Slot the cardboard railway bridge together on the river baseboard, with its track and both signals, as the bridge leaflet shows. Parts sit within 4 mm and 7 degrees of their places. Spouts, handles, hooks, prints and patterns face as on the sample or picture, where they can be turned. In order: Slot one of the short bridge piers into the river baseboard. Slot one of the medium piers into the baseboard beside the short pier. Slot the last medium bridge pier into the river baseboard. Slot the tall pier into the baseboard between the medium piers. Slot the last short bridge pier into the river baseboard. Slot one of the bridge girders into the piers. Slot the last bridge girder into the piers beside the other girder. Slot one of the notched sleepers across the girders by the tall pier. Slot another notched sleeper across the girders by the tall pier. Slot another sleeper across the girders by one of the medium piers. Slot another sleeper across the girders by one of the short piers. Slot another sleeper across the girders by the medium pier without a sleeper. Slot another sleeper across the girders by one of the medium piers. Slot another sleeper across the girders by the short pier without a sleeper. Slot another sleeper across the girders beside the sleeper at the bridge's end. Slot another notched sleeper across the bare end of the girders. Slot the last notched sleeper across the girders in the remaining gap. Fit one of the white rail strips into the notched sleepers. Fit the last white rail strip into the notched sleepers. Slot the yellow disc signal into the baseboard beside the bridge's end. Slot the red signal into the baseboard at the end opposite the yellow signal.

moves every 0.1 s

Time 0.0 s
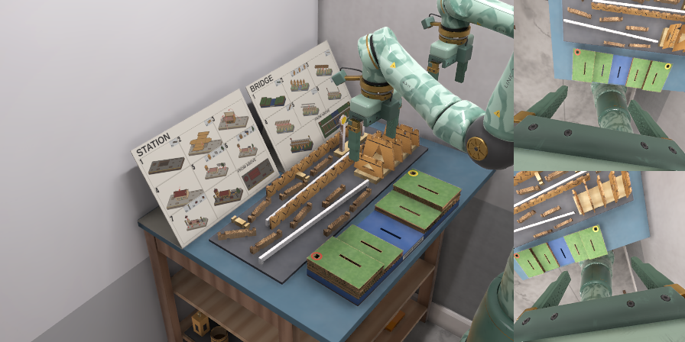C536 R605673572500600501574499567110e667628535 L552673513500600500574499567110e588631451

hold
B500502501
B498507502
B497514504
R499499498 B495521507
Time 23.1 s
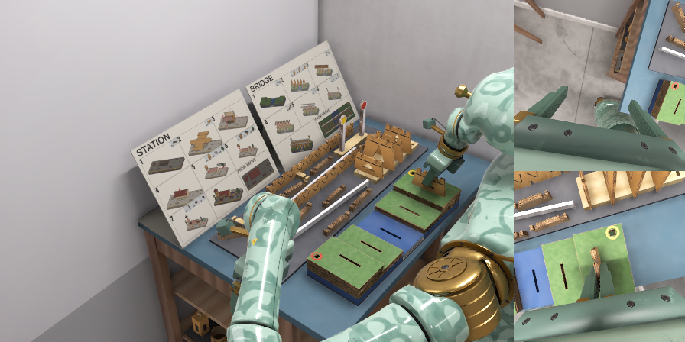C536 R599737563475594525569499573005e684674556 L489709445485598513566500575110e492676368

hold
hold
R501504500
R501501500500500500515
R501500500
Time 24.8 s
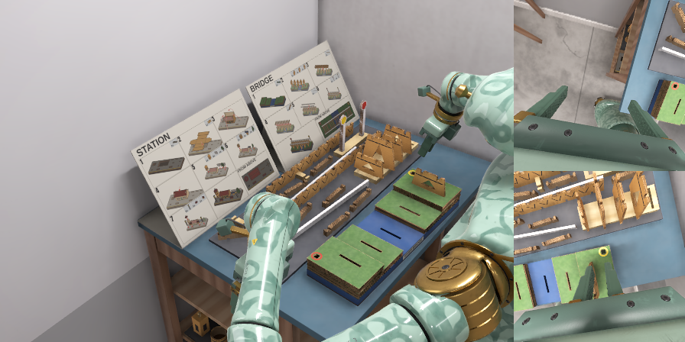C536 R598719576478595522568499573020e682671557 L489709445485598513566500575110e492676368

R492495551497500497500
R492499551498500497500
R492504552498499496500
R491506552498499496500
R491509552498500497500
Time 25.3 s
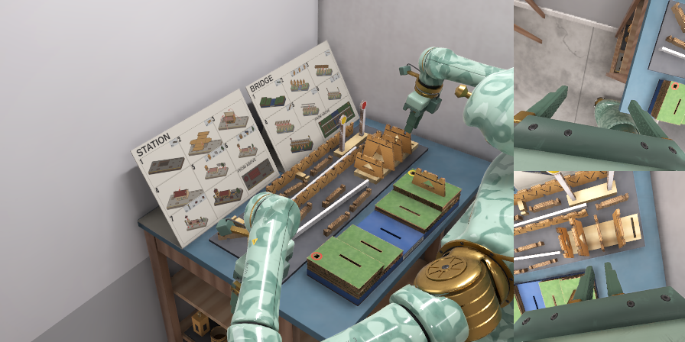C536 R595719604483597515567500575020e667680563 L489709445485598513566500575110e492676368

R492512550499500497500
R494516544500500497500
R495518536500500498500
R497518522
R499516510501500499500
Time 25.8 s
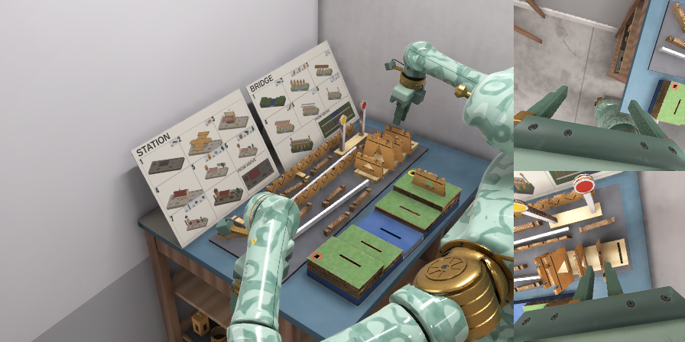C536 R592727624486598511566501575020e648684565 L489709445485598513566500575110e492676368

R501510503
hold
hold
R500499500
R500500500
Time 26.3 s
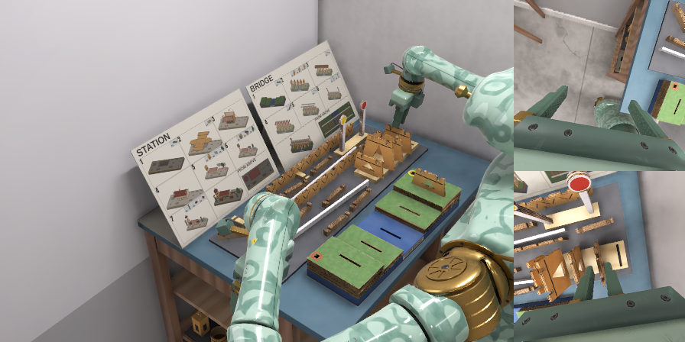C536 R592729625487598512566500575020e647685565 L489709445485598513566500575110e492676368

R500505500
R501512500
R501520500
R501526500
R500521500
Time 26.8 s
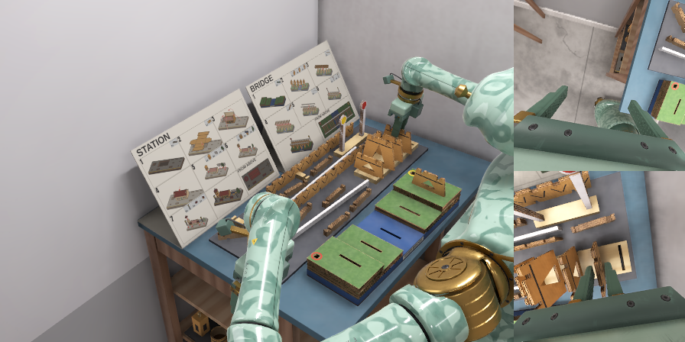C536 R592739625487598512566500575020e647688564 L489709445486598513566500575110e492676368

R500512500
hold
hold
hold
R500499500500500500480
R500500500
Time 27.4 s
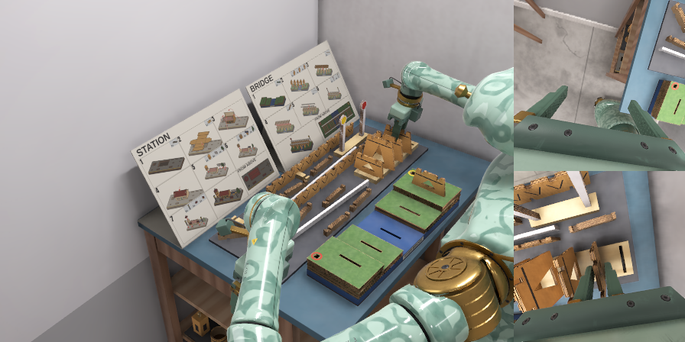C536 R592741625487598512566500575015e647690564 L489709445485598513566500575110e492676368

hold
hold
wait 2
R501493500
R501485499
R501473499501500500500
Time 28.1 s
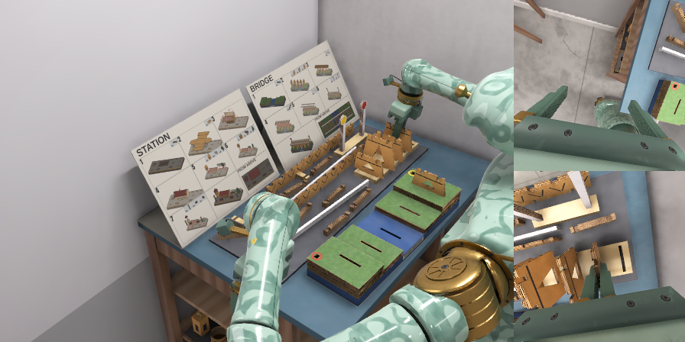C536 R592738625487598512566500575005e647689564 L489709445486598513566500575110e492676368

R500464496501500499500
R500457489502501498500
R499455479502501498500
R498458469502500497500
R498465461502500497500
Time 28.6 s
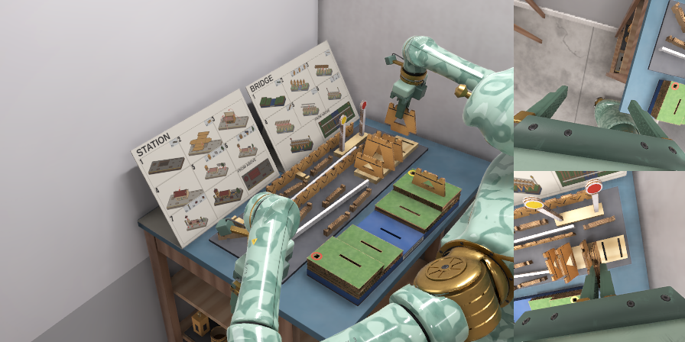C536 R591717617490598516567495574005e652681566 L489709445485598513566500575110e492676368

R497474455502500497500
R497480451502500497500
R497487448502501497500
R497492447503501497500
R496496447503501496500
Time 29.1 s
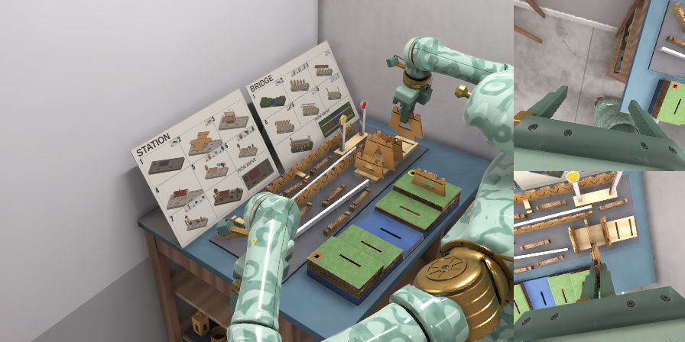C536 R588707592495597523567486573005e659675566 L489709445486598513566500575110e492676368

R496500446502500496500
R496505446502500496500
R497509447502501497500
R497514448502501497500
R497518449502500497500
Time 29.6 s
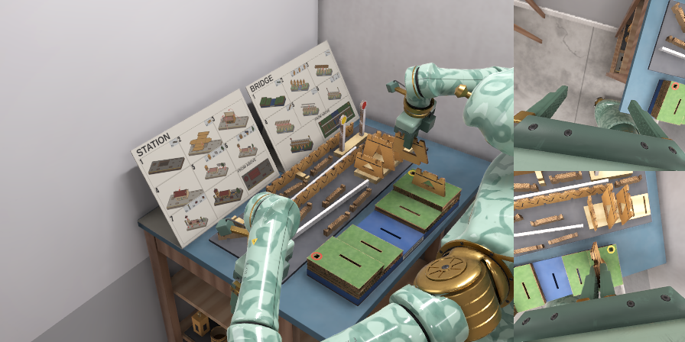C536 R585710564501596528567478571005e653672567 L489709445485598513566500575110e492676368

R497525453502500497500
R497530458502501497500e470514499
R498534468502501498500e475520497
R499534479501500499500
R500527490
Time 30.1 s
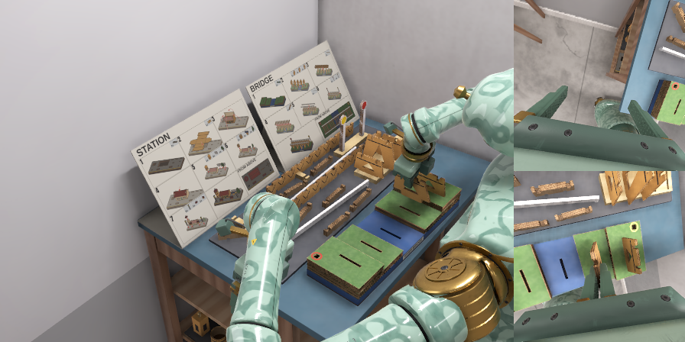C536 R583726546506595532566472570005e640679567 L489710445486598513566500575110e492676368

R501519496500500500500
R501509499
R500503500
hold
hold
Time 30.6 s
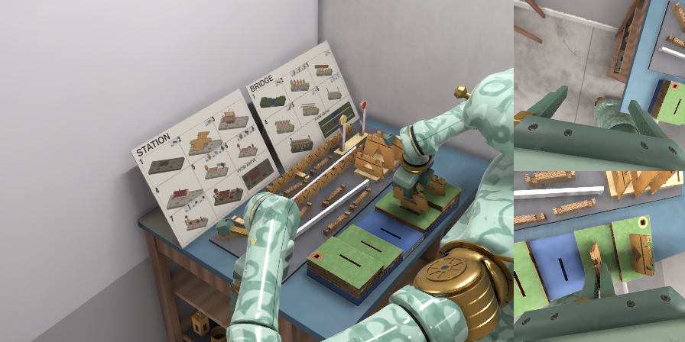C536 R583731545506595532566472570005e640683566 L489709445485598513566500575110e492676368

hold
R500501500
R500504501
R500505501
R499505500
R498504499
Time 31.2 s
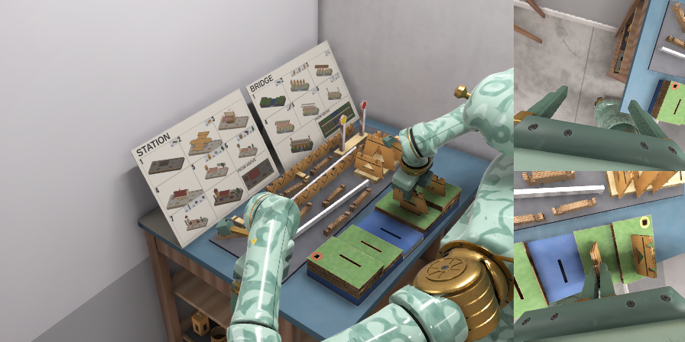C536 R583733545506595532566472569005e640684566 L489709445485598513566500575110e492676368

R498502497
R497503497499500500500
R497503497497500502500
R499503499495500503500
R500502500494500505500
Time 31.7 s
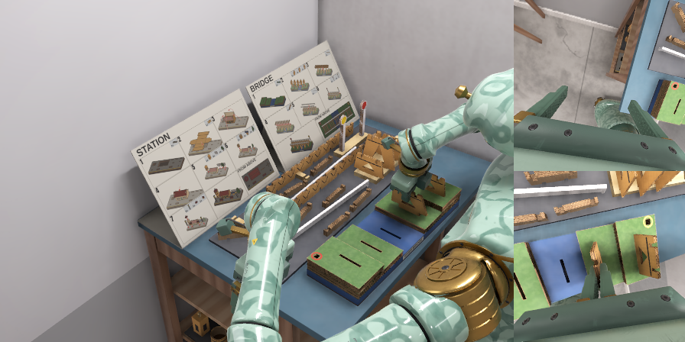C536 R582734545505595530567474570005e641685566 L489709445485598513566500575110e492676368

R501503501493500506500
R501502501493500506500
R501502501493500506500
R501502501494500505500e519508497
R502503501495500505500
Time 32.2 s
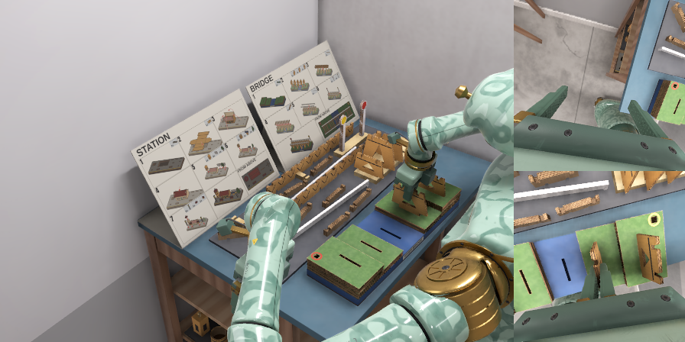C536 R583734546496598521568487572005e651688564 L489709445485598513566500575110e492676368

R503503501495500505500
R503503501495500505500
R503503501495500504500
R502505500
R501506500498500501500
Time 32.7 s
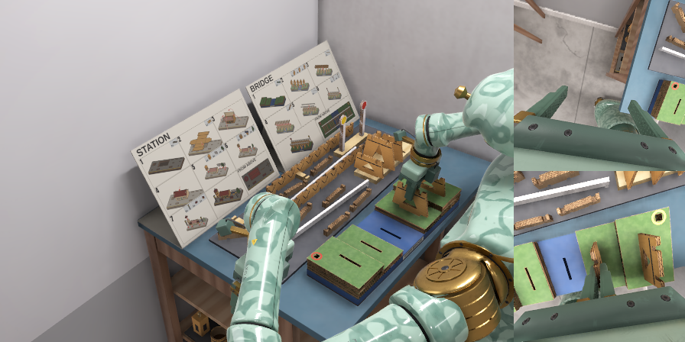C536 R584735547489598514569497572005e658689563 L489709445485598513566500575110e492676368

R500507500
R500507500
R501508500499500501500
R501508501
L500500501
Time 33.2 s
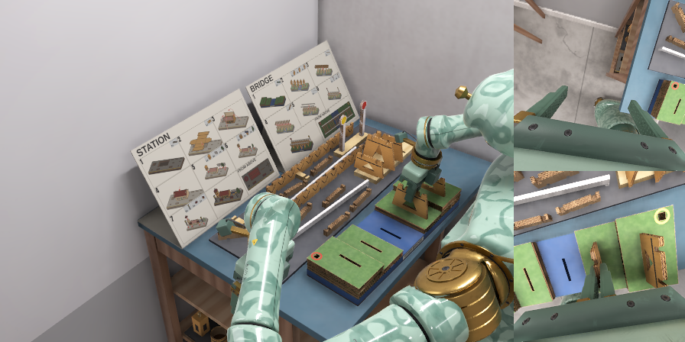C536 R585737547487598513569499573005e660689562 L489709444485598513566500575110e492676368

hold
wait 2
R500505500
R501501500500500500515
hold
R500500500
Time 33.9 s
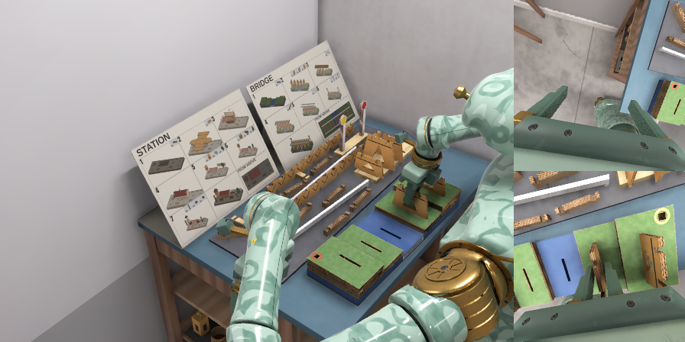C536 R585737547487598513569499572020e660689562 L489709445486598513566500575110e492676368

R500499499
hold
hold
R501492500
R501484500
R500473502
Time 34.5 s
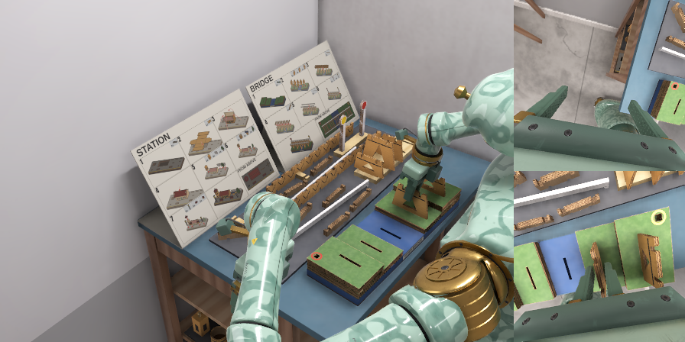C536 R585734547487598513569500572020e660687563 L489709445485598513566500575110e492676368

R499465507
R498466523
R498472540500499499500
R498481551
R497489555500499500500
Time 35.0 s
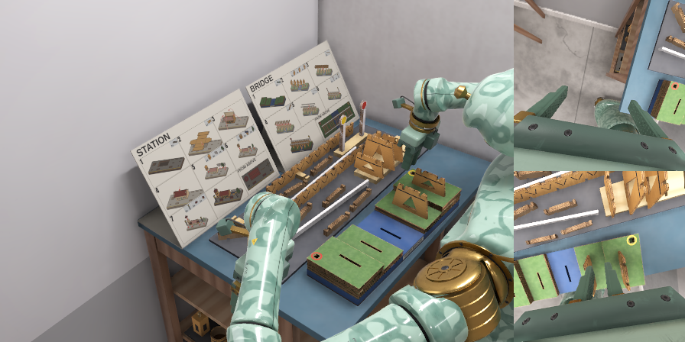C536 R584719562488598513568499573020e661679565 L489709445485598513566500575110e492676368

R497496556
R497500557
R497503557501499500500
R497506556
R496509556
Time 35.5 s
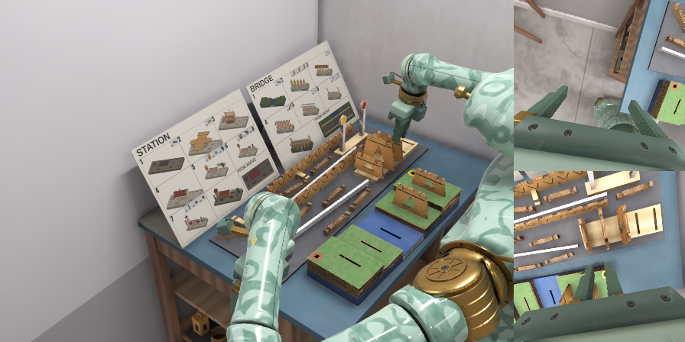C536 R584719592488599512567500574020e658680565 L489709445485598513566500575110e492676368

R496512554501499500500
R497515549
R498518540
R499518524
R500516511e494511497
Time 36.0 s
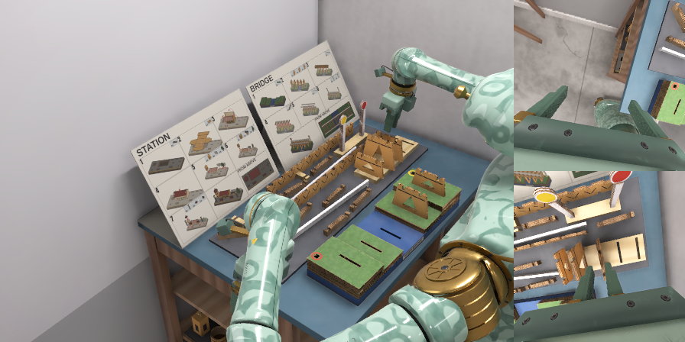C536 R584726614488599511566500575020e648684566 L489709445485598513566500575110e492676368

R501510503
hold
hold
hold
R499505500
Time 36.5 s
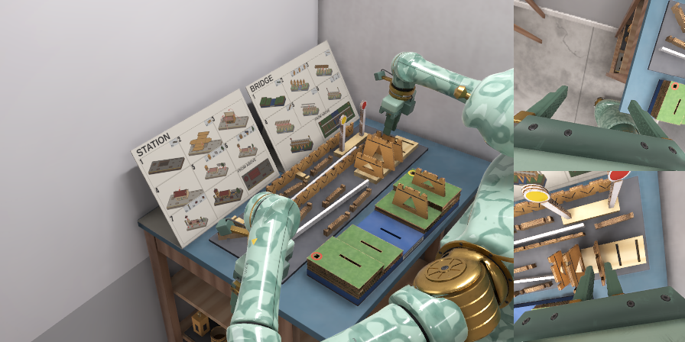C536 R584729615488598512566499575020e647686565 L489709445485598513566500575110e492676368

R499512500500499501500
R499522500
R500527500
R501522499
R501512500
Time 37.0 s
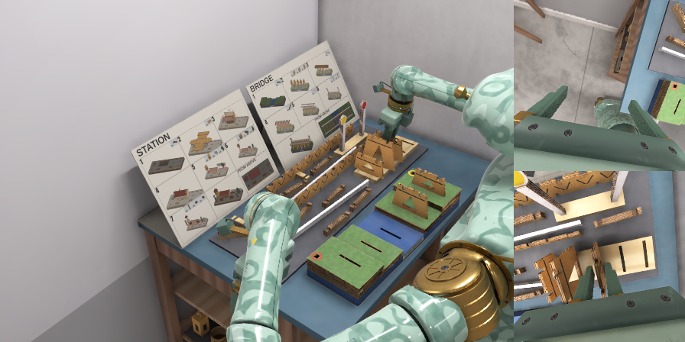C536 R584740615487598512566500575020e647691564 L489709445486598513566500575110e492676368

R500504500
hold
hold
R500499499500500500480
hold
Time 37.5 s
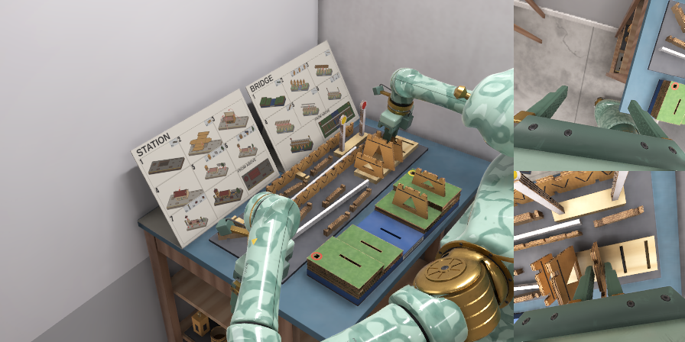C536 R583741615487598512566500575007e647691564 L489709445485598513566500575110e492676368

R501500500
R501500500
hold
hold
R500493500
R500484500
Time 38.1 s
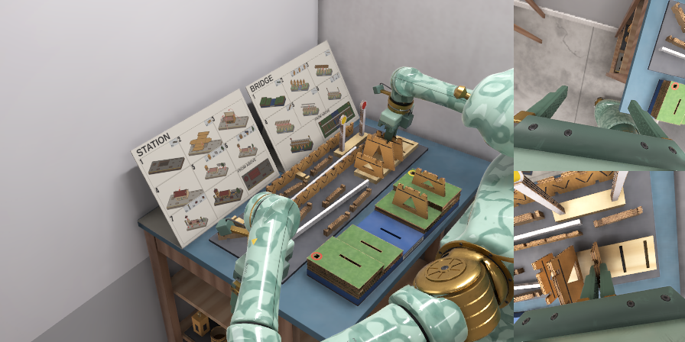C536 R583739615487598512566500575005e647691564 L489709445486598513566500575110e492676368

R500472500
R500461499
R501452499
R499448495501500499500
R496453482
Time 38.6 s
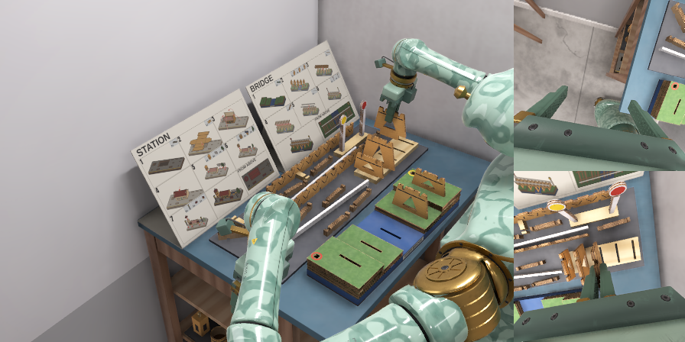C536 R583716614487598513566498575005e647682566 L489709445485598513566500575110e492676368

R492462467502501498500
R489474456502501498500
R487484449502500497500
R487492447501500497500
R487497446501501497500
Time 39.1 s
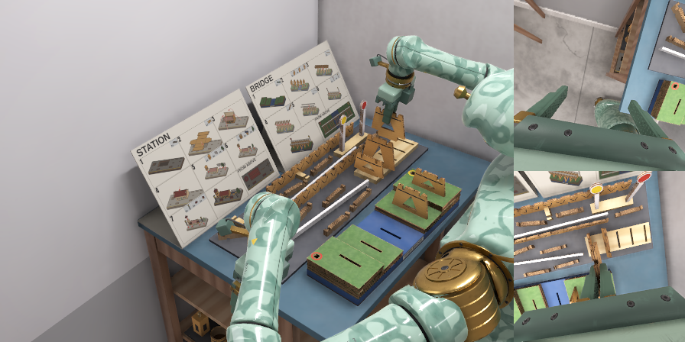C536 R576706590491598518566492574005e648676567 L489709445486598513566500575110e492676368

R487500445502501497500
R486502444503500497500
R486505445502500497500
R487507446502501497500e473495499
R487508446502501497500e468495497
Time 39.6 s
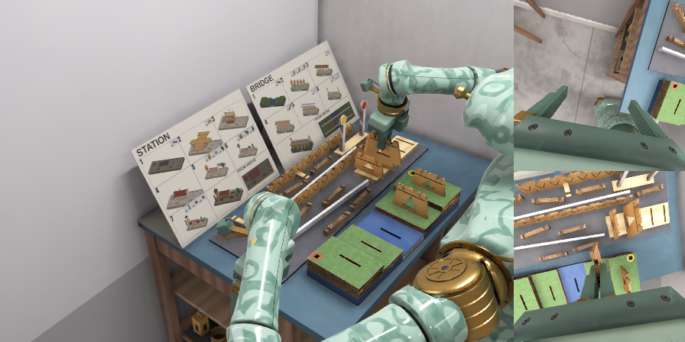C536 R567708562497597523567485573005e638672568 L489709445485598513566500575110e492676368

R487509446503501497500e464493495
R487511446503500497500
R487513446502500497500
R487515448502501498500
R487516449502501498500e455498482
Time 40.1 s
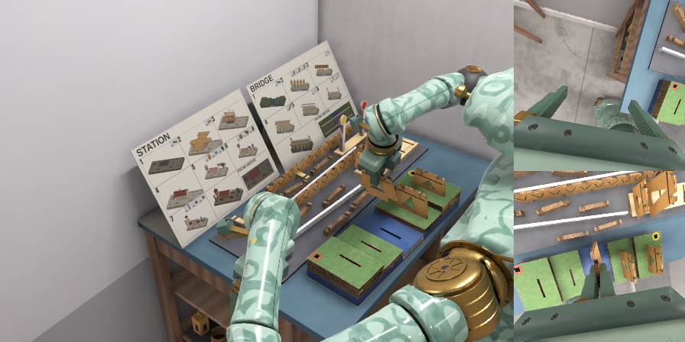C536 R559715534503596529567477571005e617667564 L489709445485598513566500575110e492676368

R488519450502500498500e455503478
R489522452502500498500e458507476
R490525460e465512476
R493527470501500499500e475517480
R496524483e487518487
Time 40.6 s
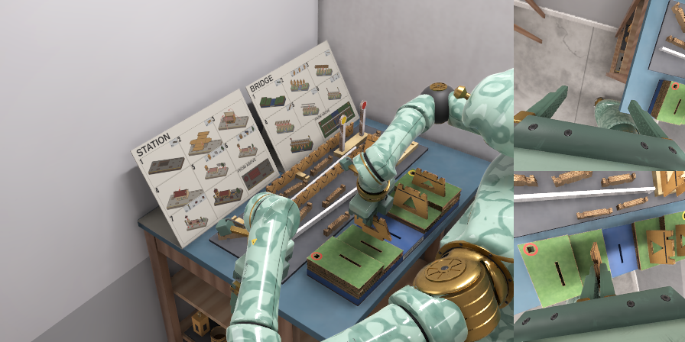C536 R553728514506595532566472570005e596672553 L489709445485598513566500575110e492676368

R499518493500500500500e496516494
R500509499
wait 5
R501499500
hold
hold
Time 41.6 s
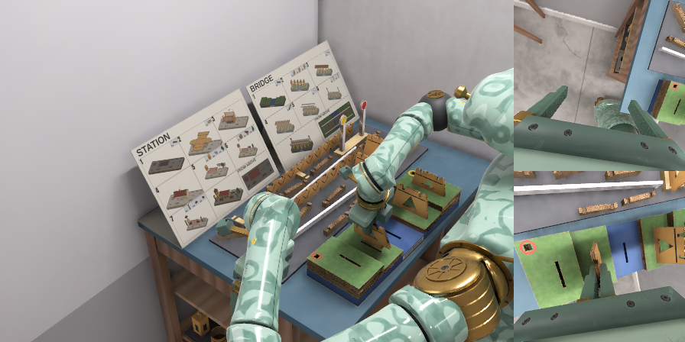C536 R553731513506595532566472570005e595676552 L489709445485598513566500575110e492676368

hold
R501501500
R501503500
R500505500
R500505500501500500500
R499504499
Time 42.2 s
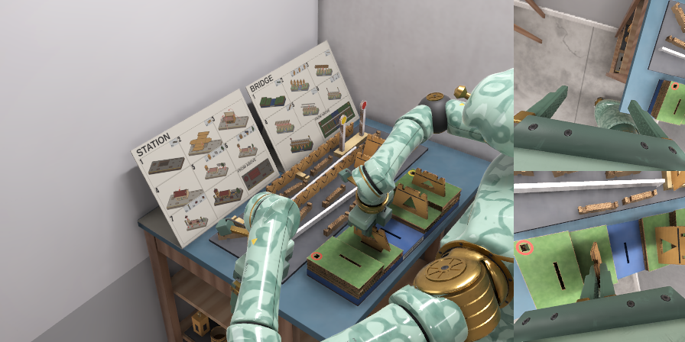C536 R553733513506594533566472569005e595677551 L489709445486598513566500575110e492676368

R498502498
R497502497499500501500
R498502497498500502500
R499502499496500503500
R501501500494500505500
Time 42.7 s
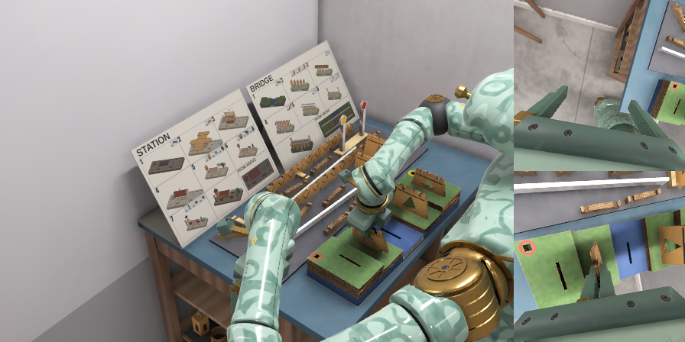C536 R552734513504595530567475570005e595678551 L489709445485598513566500575110e492676368

R501501501493500506500
R501502502493500506500
R501502502493500506500e519518508
R502502501494500505500
R503502501495500505500
